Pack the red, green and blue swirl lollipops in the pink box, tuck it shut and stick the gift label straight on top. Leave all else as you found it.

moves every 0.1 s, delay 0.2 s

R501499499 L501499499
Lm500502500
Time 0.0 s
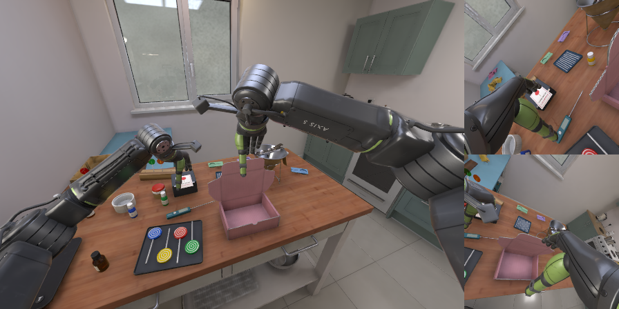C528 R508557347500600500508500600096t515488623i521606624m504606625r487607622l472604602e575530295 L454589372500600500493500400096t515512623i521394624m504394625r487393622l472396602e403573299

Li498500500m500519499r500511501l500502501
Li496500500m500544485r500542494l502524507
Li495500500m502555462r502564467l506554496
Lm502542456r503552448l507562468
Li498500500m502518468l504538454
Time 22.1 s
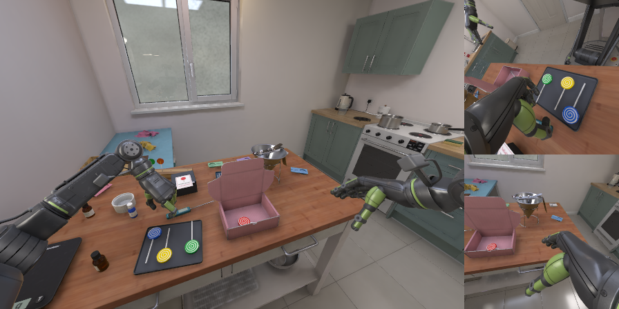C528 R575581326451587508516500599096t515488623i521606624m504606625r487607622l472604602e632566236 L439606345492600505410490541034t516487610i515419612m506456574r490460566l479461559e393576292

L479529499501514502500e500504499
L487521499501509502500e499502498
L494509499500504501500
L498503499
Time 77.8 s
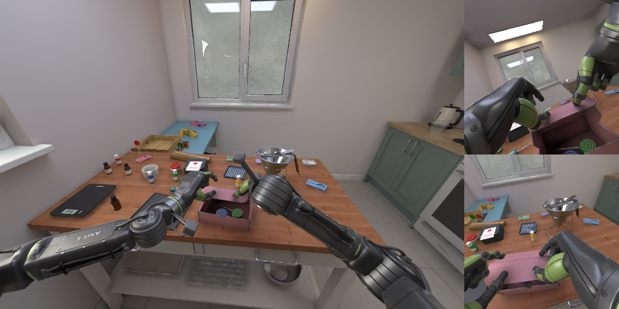C528 R506589354445574538557500582014t515526624i515567625m506543574r490540566l478539559e580593292 L484586355552557564487579440013t515473624i515432625m506456574r490460566l479461560e385581281

R488513547500490500500e486494507
R485519547501490500500 Lt500504501
R484523547501491499500 Lt500505501
R484525545500491499500
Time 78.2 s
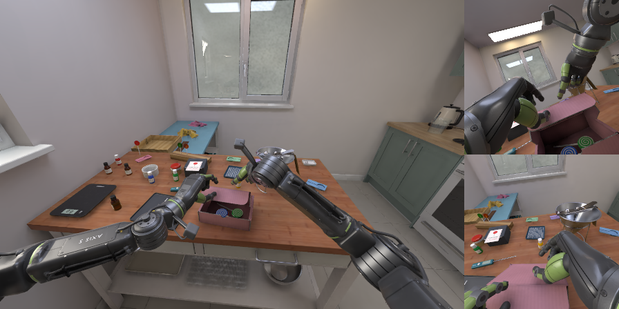C528 R504589369442575531548500588014t515526624i515567625m506543574r490540566l478539559e577588295 L484588355552557563487579440012t515471624i515432625m506456574r490460566l479461560e385582280

R487531535500490500500 Lt500506501
R491538524501490500500
R496542512501491499500
R498542501500493499500 L501500499t499505501
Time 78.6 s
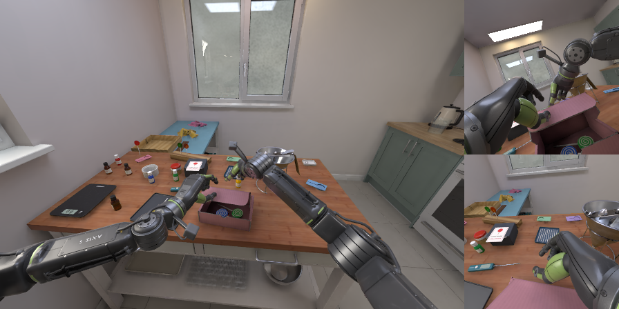C528 R497602390439576520532501595014t515526624i515567625m506543574r490540566l478539559e565586298 L484588355552557563487579440013t516472624i515432625m506456574r490460566l479461560e385582280

R499528494500496500500 L501504500
R499510492 L501508500
R500501493e506502499 L502514501
L502518502
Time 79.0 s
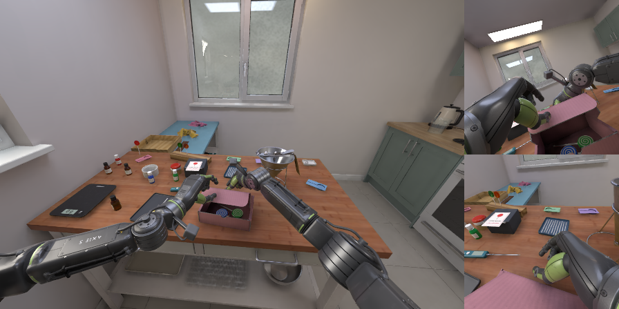C528 R495619392437577514522501598014t515526624i515567625m506543574r490540566l478539559e562591297 L484589355552557563487579440015t515474624i515432625m506456574r490460566l479461560e385582280

L501521503
Rt499495501 L501520503
Rt499494501 L501520502t499503501
Rt499493501 L501518500e503510497
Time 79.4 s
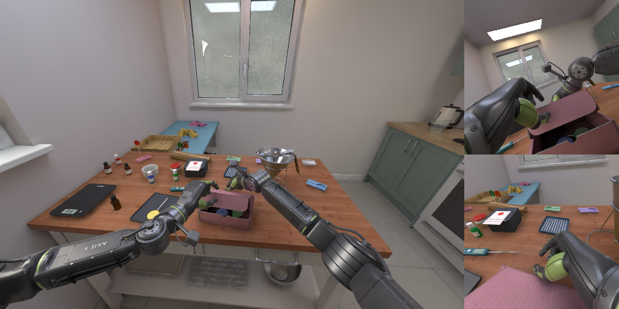C528 R495618391437577514522500598010t516530624i515567625m506543574r490540566l478539559e563591297 L484595355552557563487579440015t515474625i515432625m506456574r490460566l479461560e386586279

Rt499493501 L500515499499500500500t498499500e502505498
Rt498492501 L500513498497500501500t499493499i500503500
L500510498494499502500t500489498i501507499m500500498r500499498l500500498
Rt498492500 L500508498492499502500m500500497r500500497
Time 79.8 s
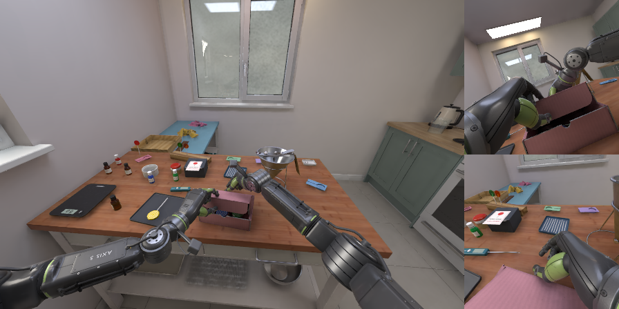C528 R495619391437577514522500598011t516529624i515567625m506543574r490540566l478539559e563591297 L484604355553558562486578439018t516477625i515431625m506456574r490460566l479461560e387590278

L500506497492500502500m500500497l500500497
Rt498492500 L500504497493500502500t500491498m500500497r500500497
Rt498492501 L500503498495500502500i500505499m500500497r500500497l501499498
L500502499497500501500t500495498i500504499m500500497r500500497l501499498
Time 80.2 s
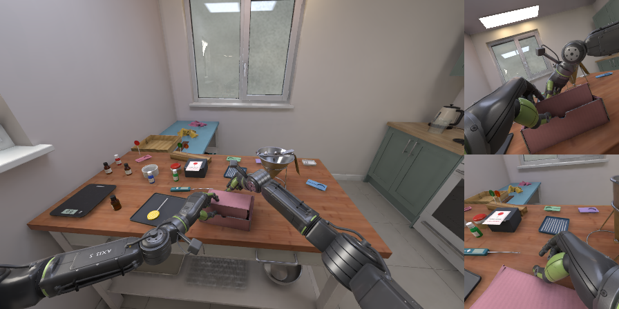C528 R495619391437577514522500598012t515528624i515567625m506543574r490540566l478539559e563591297 L484608354551565556485571431016t515475625i516432625m506456571r490460563l479461557e386588278

Lt500497499i500503499m500500497r500499498l500499498
Lm500500499
Lt500494499i500508499
hold
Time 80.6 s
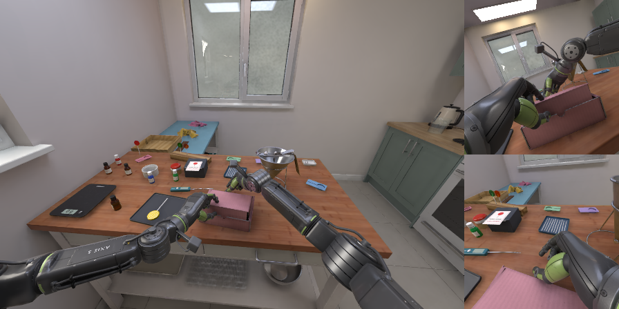C528 R495619391437577514522500598015t515525624i515567625m506543574r490540566l478539559e563591297 L484608353550568553484568428014t516473624i515431625m506456568r490460560l479460555e386586279

Li501508499
Li501506499m500500501r499500501l500500501
hold
Rt500495500 Lr500499500l501500500
R499497497t500496500 Lt500496499i500504499m500500499l500500499
R499484498 L500498497t500499500i500502500r500500499
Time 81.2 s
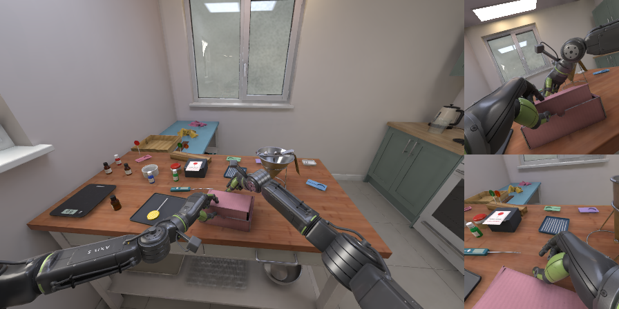C528 R495619391437577514522500598015t514525625i515567625m506543574r490540566l478539559e563591297 L484608353550568553484567428013t516473624i515432625m506456568r490459561l478460555e386586279

R500468497 L498494493t500501500i500499500m500500499r500501500l499500500
R504462485501501500500t501498500 L497489488t500502500i500499500m500500501l500500501
R508466470t501503500 L494484488m500500501
R510477457500501500500t501504500 L485480503502497501500t500502500m500500502r500500502l501500502
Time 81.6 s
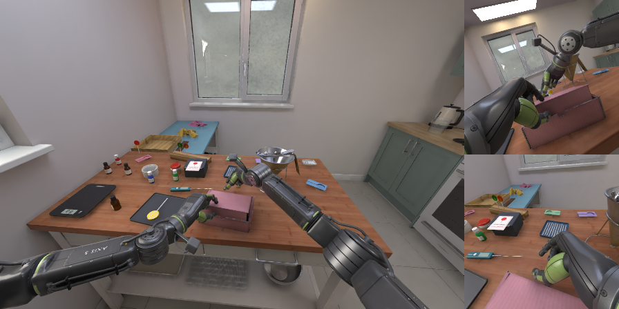C528 R495610389437577514522500598018t514522624i515567625m506543574r490540566l478539559e564589297 L483607351550569553484567428014t516473624i515432625m506456567r490459560l478460554e385586278

R511489449t500504500e533512486 L475480523503495501500t500502500m500500502r500501503
R511497447 L473486538504495501500m500500502e497488502
R510501451499500500500 L476493545504495501500m500500502r500500502l500500502
R506508467 L478498549504495502500m500500502r500500502
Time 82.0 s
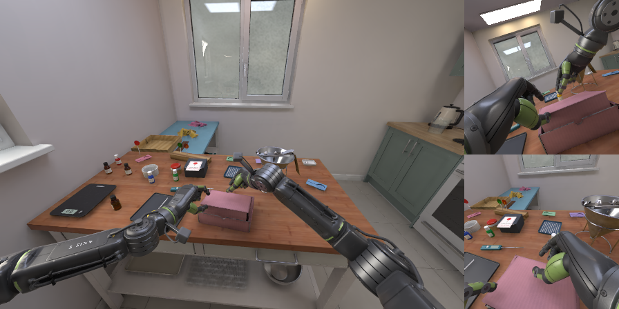C528 R499602371438577516524499597014t515526624i515567625m506543574r490540566l478539559e577591294 L475599356547567557487569429017t516476624i515430625m506456569r490460562l478460556e381581276

R501516484 L479499548504495502500m500500502r500500502
R499520492 L476497547504494501500m500500502r500500502
R499519494t498498500 L475494545505494501500m500500502l500501501e511503512
R500515495t498497500 L475490544505493502500m500500502e513500515
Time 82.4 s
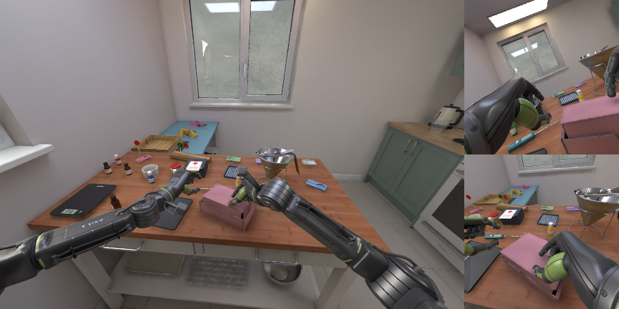C528 R501606359438577516524500597012t517528624i515567625m506543574r490540566l478539559e584597288 L464599378541565564490573432018t516477624i515430625m507457571r490460565l478460558e384580280

R500512496 L477489543505493502500m500500502e516503516
R501507498t497496501 L478495541505494501500l501500501e519508516
R501504499t499499500 L481503537503495501500e520512514
Rt500506499i500495499m500500499r500500499l501500499 L487505524502497501500e516511510
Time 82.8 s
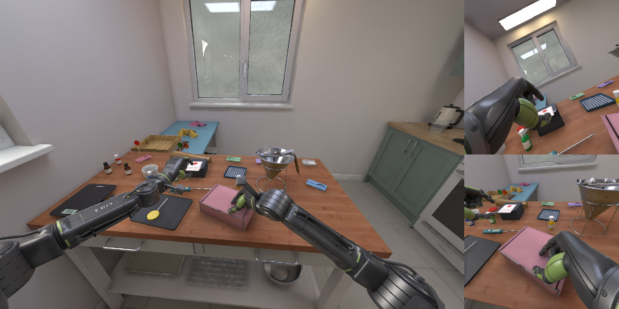C528 R500612358438577515524500597014t515526624i515568625m506543574r490540566l478539559e585600285 L453595398533561572495577437018t516476624i515430625m507457574r490460566l478461559e390581286

Rt501512498i501490498m500500497r500500497l501500497 L495502510
Rt501514497i501488497 L498499503501499500500
Rt501509498m500500497r500500497
Rt499501499i500499500m500500497r500500497l501501497
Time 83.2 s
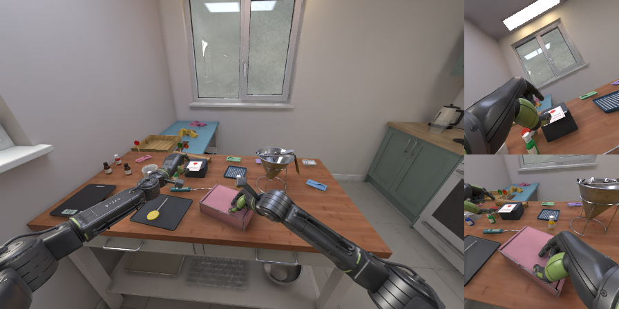C528 R500612357438577515523500597005t516532623i516562624m506543572r490540564l479539558e585601285 L448597407530560574496579439018t516476624i515430625m507457574r490460566l479461560e396585290

Rt498496501i499504502m500500497
R501500500t497487503i498512503m500500502r500501503l500500503
Rt497485503i498514503m500499504l500499505
Rt497485503i498515503
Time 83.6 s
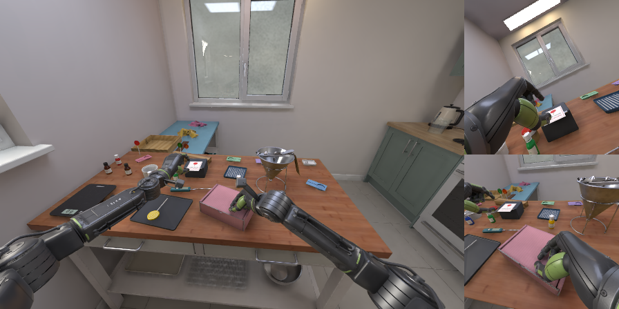C528 R500613357438577515523500597000t517536622i517557623m506543569r490540561l479540555e585601285 L447597408530559575497579439018t516476624i515430625m507457574r490460566l479461560e396585290

Rt497489501i498513502m500500502r500500502
Rt498492501i498511502m500501501r500499501
Rt498495500i498510501m500501501
L501499500
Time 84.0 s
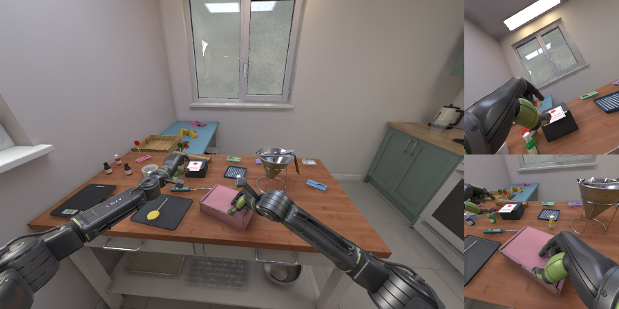C528 R500612358438577515523500597016t515524625i516566625m506543573r490541566l479539560e585601285 L448597408530559575497579439018t516476624i515430625m507457574r490460566l479461560e396585290

Rt498497500i498509501 L502498500
Rt498498500
hold
Rt499499500
hold
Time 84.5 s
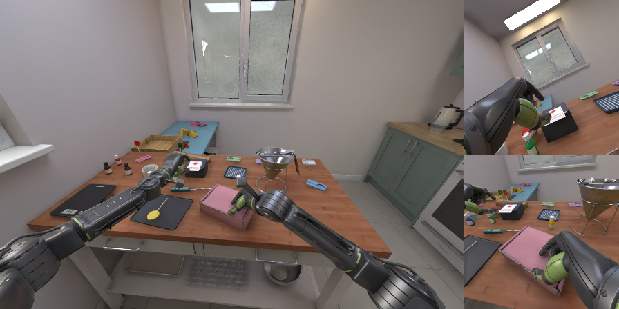C528 R500612358438577515523499597018t514523625i515568625m506543574r490540566l479539560e585601285 L448597408530559575497579439018t516476624i515430625m507457574r490460566l479461560e397585291

R501501500t499496500i498511501 L501503501502500500500t500498500i500502500
R501496500 L502510503504500500500t500493499i501507499m500500499r500500499l500500499
R502492500i498510501 L503515504506500500500t500499500i500502500m499500500r499500500l500501500
R504490500500502500500t500499500 L502514504506500500500t500493498i501507498m500500499r500500499l500500499
R506489500t501502500i501494499 L503511503506501500500t499499500i499500500m500500501r500500501l500500501
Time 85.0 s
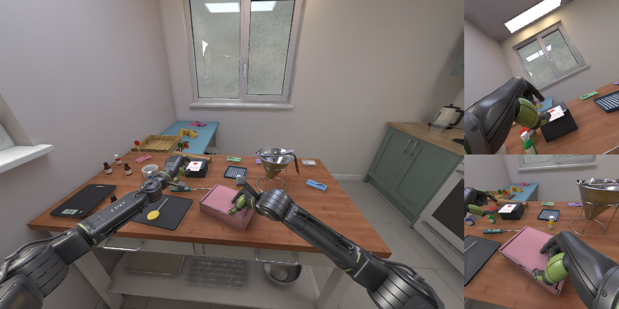C528 R500611358438577515524500597025t514521624i514577626m506543574r490540566l479539560e584600285 L448600409530556577497581442012t516473624i516434625m507457574r490460565l479461559e399590290

R506488500500502500500t501503500i501492499 L501511503505500499500t500496499i500504499m500499500r500499500l500500499
R505489501500502500500t501503500i501492499 L499514503505499500500t501492498i501508498m500500497r500500498l500500498
R510489503500505500500 L498515505505499500500t500501501i500499501m500500501r500500501l501500500
R521487506500509501500 L498516511504499500500t500499500i500501500m500500501r500501500
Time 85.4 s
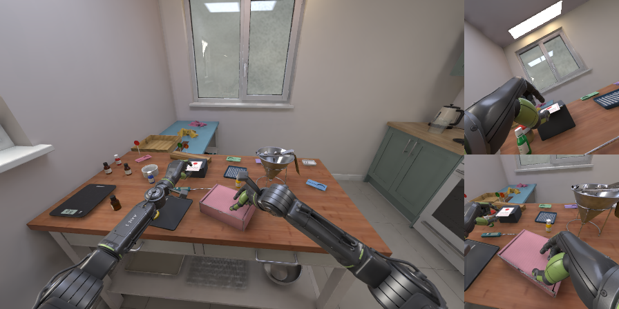C528 R502607358439577517527500596021t514522624i515573626m506543574r490540566l479539560e585599286 L449606411531550581497586448008t515470623i516437624m506457574r490460566l479461559e413607287

R529485508500513501500 L500509515503499500500t499506502i499494502r500500501l500500502
R531485509500514500500e509492500 L502501516i499497501
R525487507501511499500e508492501 L501498513
R512493503501506499500 L500497506501500500500
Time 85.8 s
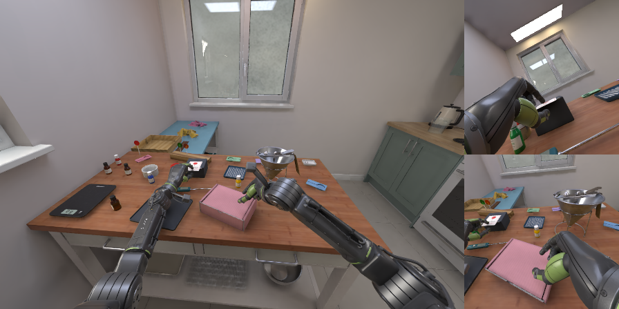C528 R512602361441577526541501591019t515523624i515571625m506543574r490540566l479539560e587597286 L449612417531546583497588453008t515470624i516437625m506457574r490460566l479461559e434613290

hold
hold
hold
hold
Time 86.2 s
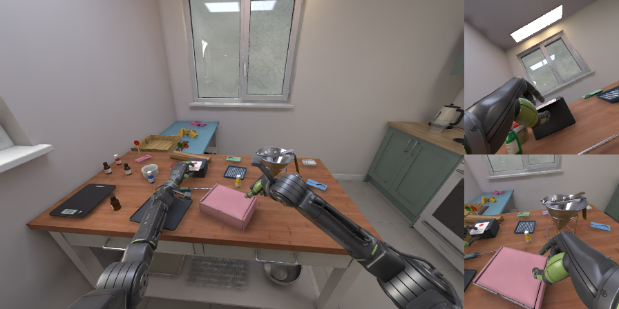C528 R517599363444577531548499588019t515523624i515571625m506543574r490540566l479539560e589595286 L449612419531545584497589454011t515472624i515435626m506457574r490460566l478461560e437609294

hold
L499498498
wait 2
L500498498
hold
Lt500494500i500506500
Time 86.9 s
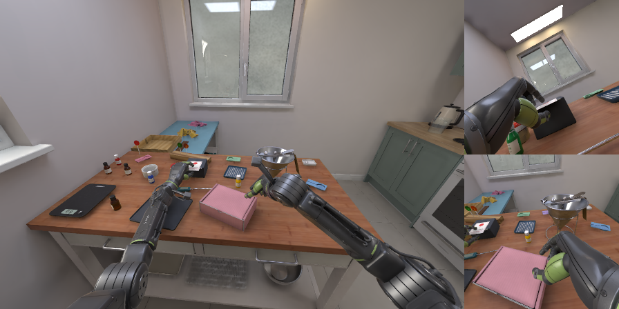C528 R517599363444577531548499588019t515523624i515571625m506543574r490540566l479539560e589595286 L449612419531545584497588453011t515472624i515435626m506457574r490460566l478461560e437609294

hold
Lt500494500i501506500
Lt500495500i501506500
Lt500496500i501506500
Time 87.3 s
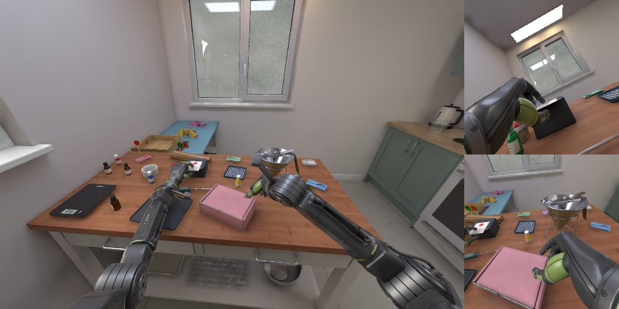C528 R516599363444577531548499588019t515523624i515571625m506543574r490540566l479539560e589595286 L449612419531545584497588453005t515468624i515439626m506457574r490460566l478461560e436609294

Lt500496500i501506500
Lt500495500i501506499
Lt500495500i500501499
Lt500494500
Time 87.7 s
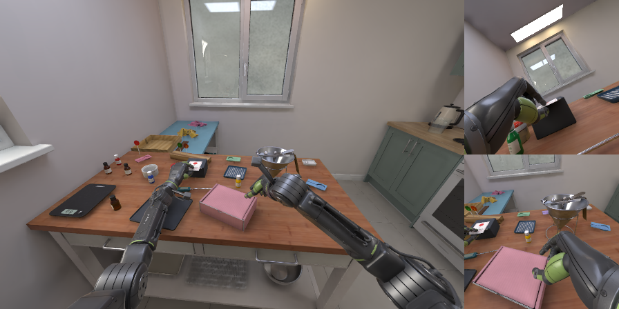C528 R516599363444577531548499588019t515523624i515571625m506543574r490540566l479539560e589595286 L449611419531545584497588453000t515463624i516445626m506457574r490460566l478461560e436609294

Lt500496498i501508498l500500499
Lt500494497i502514496m500500497r500499498l501500497
Lt501492496i503518494r500500497
Lt501491496i502515494m500500497r500500497
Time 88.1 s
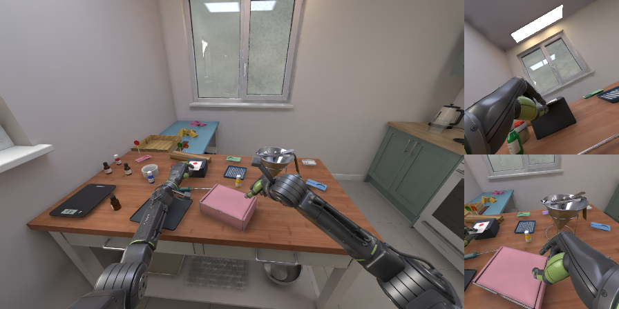C528 R517599363444577531548499588019t515523624i515571625m506543574r490540566l479539560e589595286 L449611419531545584497588454000t515459625i516444626m506456574r490460566l478461560e436609294

Li502514495m500500497r500500497l501500497
L500500498m500500497r500500497
L500498498m500500497r500500497
L500495498m500500497r500500497l500500498
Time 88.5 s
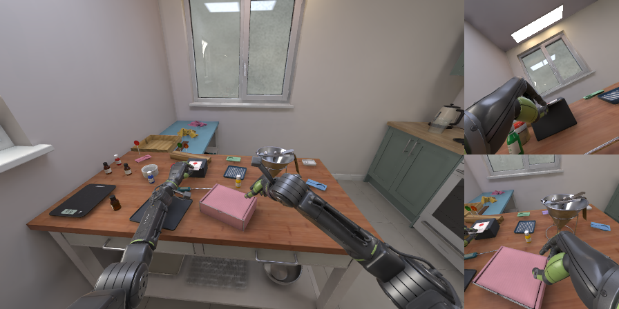C528 R516599363444577531548499588019t515523624i515571625m506543574r490540566l479539560e589595286 L449611419531545584497589454000t515460624i516447626m506456570r490460562l479461556e436609294

L500491498
L500487497t501490497m500500497r500499497l500499498
L500480495
L499477493
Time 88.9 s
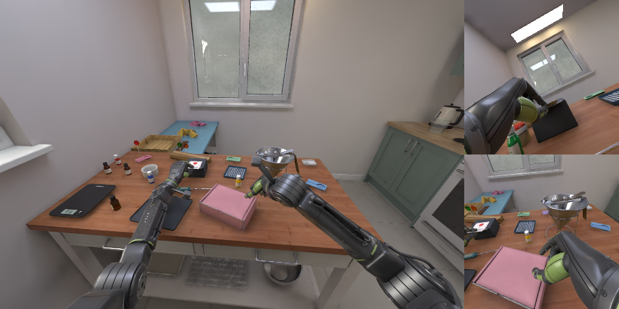C528 R516599363444577531548500588019t515523624i515571625m506543574r490540566l479539560e589595286 L449610419530545584497588453000t515460624i517449626m506456567r490460559l479461553e435609293

L499475492m500499498r499499499l500499499
L500474492
L501475492
L501477493r500499499l500499499
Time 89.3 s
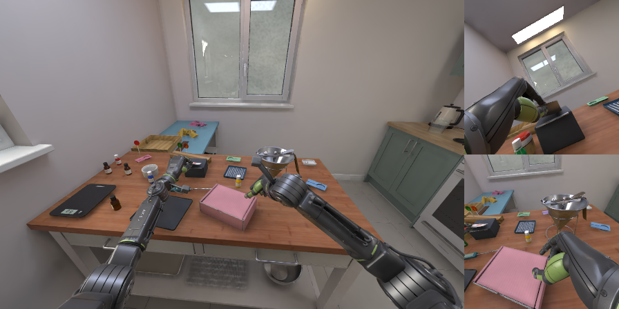C528 R517599363444577531548499588019t515523624i515571625m506543574r490540566l479539560e589595286 L448601417530545584497588453000t515459624i517449626m506456564r490459557l479460552e427609292

L501484494
L501491496
hold
R501499499
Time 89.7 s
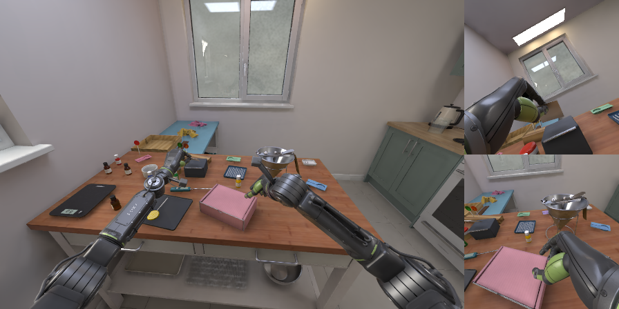C528 R517599363444577531548499588019t515523624i515571625m506543574r490540566l479539560e589595286 L448592415530545584497588454000t515459624i517449626m506455563r490458556l478458551e413602291

hold
hold
hold
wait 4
L507492493500502500500e485487500
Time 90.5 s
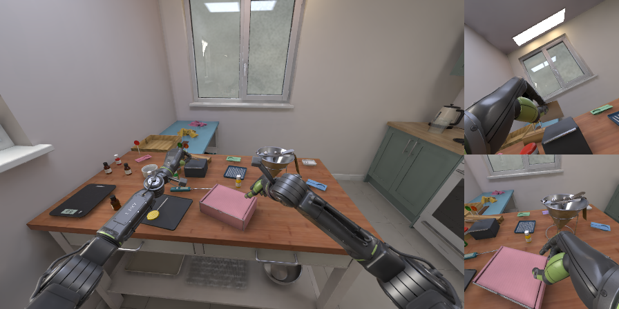C528 R517599363444577531548499588019t515523624i515571625m506543574r490540566l479539560e589595286 L448592415531545584497588453000t515459624i517449626m506455563r490458556l478458551e412602291

L514488485500504500500e475479499
L520490476500505500500
L529495469500507500500
L533499466500508500500
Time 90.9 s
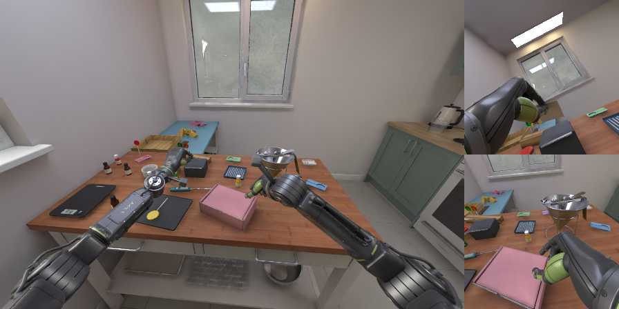C528 R517599363444577531548499588019t515523624i515571625m506543574r490540566l479539560e589595286 L452589411534545583496589454000t515459624i517449626m506455563r490458556l478458551e406597291

L533501465500508500500
L533503465500508500500
L533503465500508500500e493500494
L532500466500508500500e493497496
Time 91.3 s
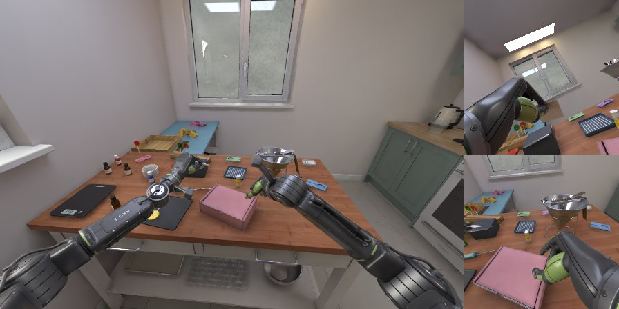C528 R517600363444577531548499588019t515523624i515571625m506543574r490540566l479539560e589595286 L466590396543545578490588454000t515459624i517449626m506455563r490458556l478458551e399594287

L531496465500508500500
L531495466500508500500
L532497467500508500500
L530502469500508500500
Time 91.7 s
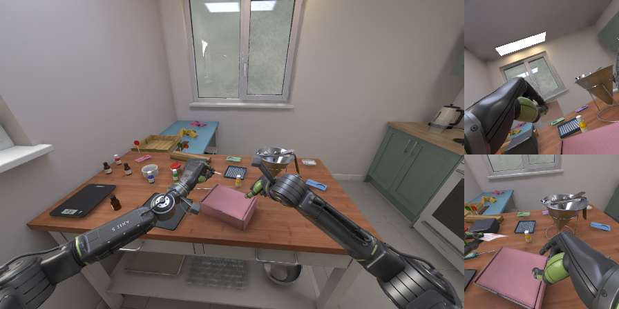C528 R517599363444577531548499588019t515523624i515571625m506543574r490540566l479539560e589595286 L481590381551545573485588456000t515459624i517449626m506455563r490458556l478458551e395593285

L526506473500507500500e503505499
L517505482500505500500
L508502491
L503501496
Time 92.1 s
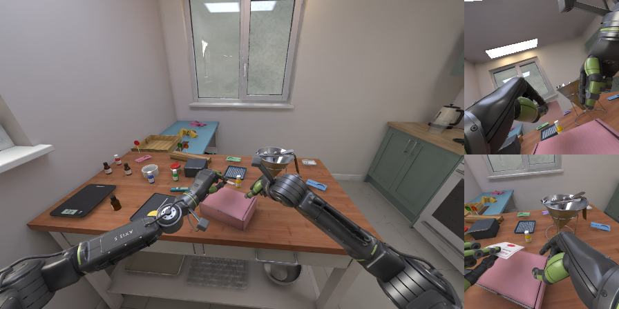C528 R517599363444577531548499588019t515523624i515571625m506543574r490540566l479539560e589595286 L493591368559545567481588457000t515459624i517449626m506455563r490458556l478458551e396595285

hold
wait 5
L500499500
hold
hold
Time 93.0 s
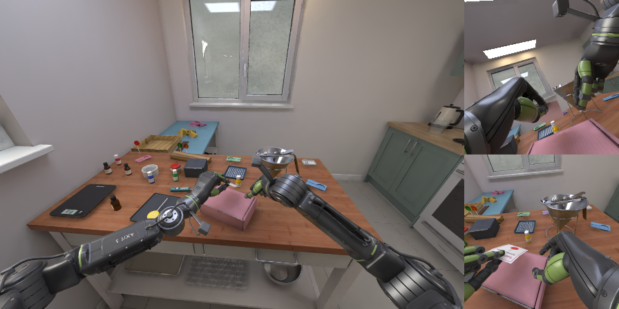C528 R517600363444577531548499588019t515523624i515571625m506543574r490540566l479539560e589595286 L494592367560545566480588458000t515459624i517449626m506455563r490458556l478458551e396595285

hold
Rt500505500i500495500 L501505499
R500499498 L501511499500501500500
Rt500505500i500495500 L501516498
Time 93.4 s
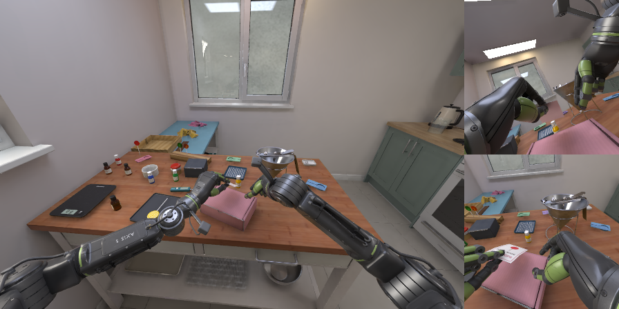C528 R517600363444577531548499588019t515523624i515571625m506543574r490540566l479539560e589595286 L494592367560545566480588458000t515459624i517449626m506455563r490458556l478458551e396595285

Rt501505499i501495499 L501519497
R500499499t500500499i500499500 L499518495
Rt500499500 L497515493e501512490
Rt500499500 L496513492e499510490
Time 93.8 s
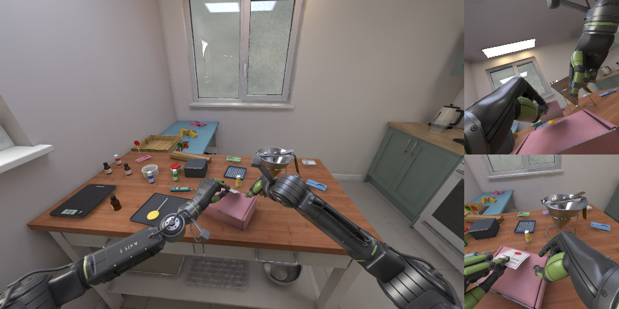C528 R517600363444577531548499588009t515530624i516564625m506543574r490540566l479539560e589595286 L494601366560546565480588458000t515459624i517449626m506455563r490458556l478458551e398602281

Rt500500501 L496512493e500511490
L498512494e502511490
Ri500499500 L499511495e503509491
L499507496
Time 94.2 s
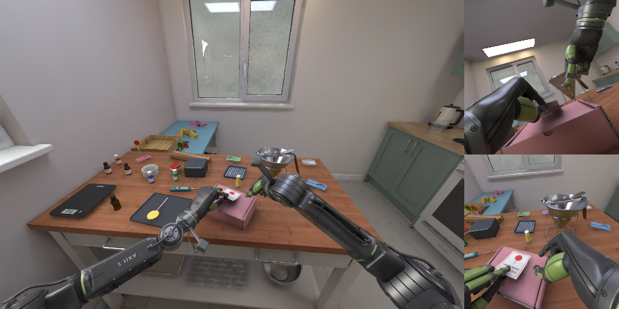C528 R516599363444577531548499588011t515529624i515565626m506543574r490540566l479539560e589595286 L492606364560545566480588458000t515459624i517449626m506455563r490458556l478458551e398607277

hold
hold
hold
hold
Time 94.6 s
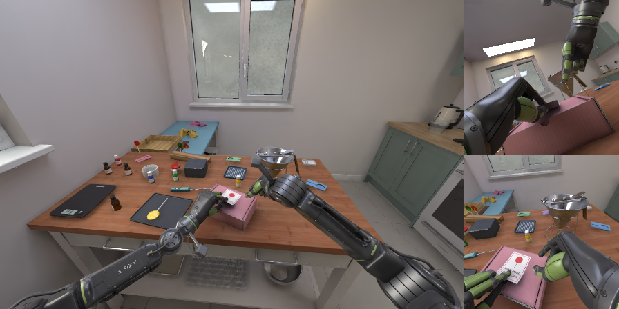C528 R516600363444577531548499588010t515529625i515565626m506543574r490540566l479539560e589595286 L492610363560545566480588458000t515459624i517449626m506455563r490458556l478458551e399610274

L500499499
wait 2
R494501503 L501498499t501496499i501506498
R486505508 L501497499t500499500i500501500
R478508513500501500500 L500496499t500502500i500498500
R472511517 L499496499t500504500i499496500
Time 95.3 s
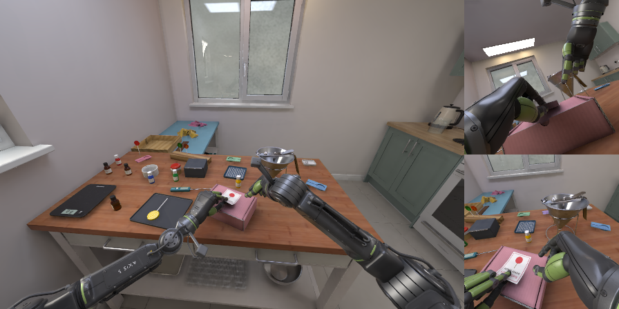C528 R515600364444577531548499588010t515529625i515565626m506543574r490540566l479539560e588595287 L492610363560545566480588458000t515459624i517449626m506455563r490458556l478458551e399609274

R470512518 L500496499t500512500i498486500m500501503r500501502l500501501
R474512516 L501496499t500515500i498486500m500501505r500503503l501503503
R484513510 L501497499t500515500i499490500m500501504r500501506l500501504
R493514503e495503500 Lt500511500i500497500m500500507r500501504l500501503
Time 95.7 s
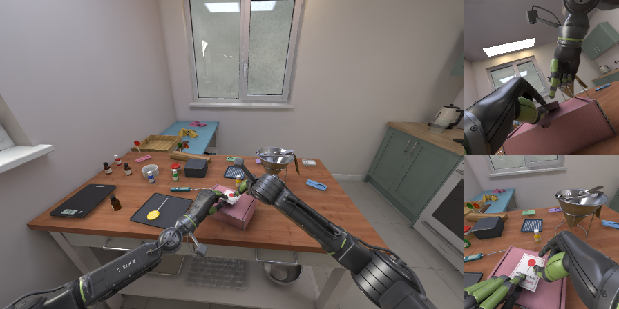C528 R504605371444577531548500587010t515529625i515565626m506543574r490540566l479539560e576596291 L492608363560545566480588458000t515464624i516444626m506456564r490458556l478458551e399609274

R498513499 Lr500500503l500499504
R501510499 Lt500505500m500500505r500500502l501501504
R501509499 Lr500500502l501501504
R501509499 Lm500500502r500500502
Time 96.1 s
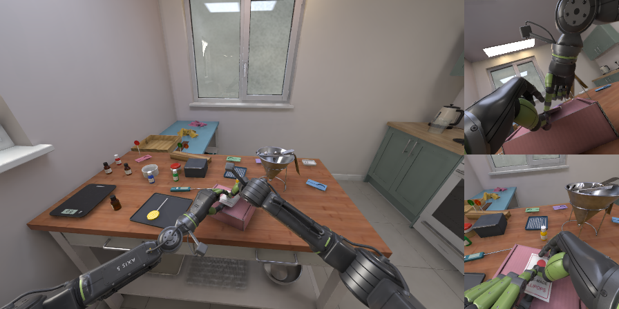C528 R499611374444577531548499587010t515529625i515565626m506543574r490540566l479539560e572597292 L492608363560545566480588458015t515476624i515434626m507457571r490460562l478460555e398608275

R501509499t498500499i499501500 L500501498t501503501r500500502
L499501496t501502501r500500502
Rt497500499 L497501493t501502501
Ri498502501 L496501491t501502501
